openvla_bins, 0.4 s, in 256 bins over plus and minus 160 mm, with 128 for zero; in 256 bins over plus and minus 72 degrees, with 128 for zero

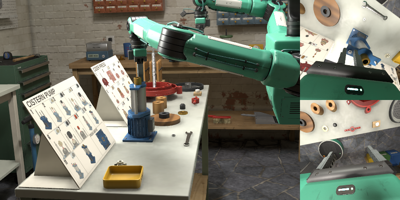R 258 -292 2100, 4 97 22, 18 -23 96, 110. L -38 -88 1670, 4 97 23, 11 22 -97, 23. Base. Camera 521, -4 -97 -23

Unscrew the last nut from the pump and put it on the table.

128 128 128 128 128 128 255 128 128 128 130 172 138 0 128 128 128
